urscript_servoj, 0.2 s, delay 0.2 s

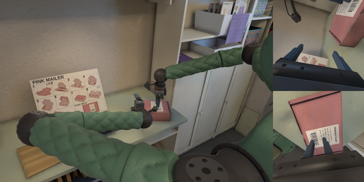R joints 101 32 -117 96 95 -68 -5, 827 -125 100, 4 -1 -100, 91 -42 4, 28. L joints 83 38 -109 117 -14 -69 14, 817 41 149, 96 -22 -16, -15 6 -99, 100. Torso joints 651. Base. Camera -66 473 782, 78 -39 -49, -42 -91 4
servoj([1.7659, 0.5671, -2.0427, 1.6692, 1.6552, -1.1818, -0.0843]) # right
rq_move(190) # right
servoj([1.4434, 0.6660, -1.9029, 2.0481, -0.2501, -1.1986, 0.2482]) # left
rq_move(24) # left
set_torso([0.651])
set_base([0.000, 0.000, 0.0000])

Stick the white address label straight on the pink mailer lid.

servoj([1.8382, 0.6777, -2.0552, 1.7668, 1.6708, -1.2142, -0.1111]) # right
rq_move(118) # right
set_base([0.000, 0.000, 0.0001])
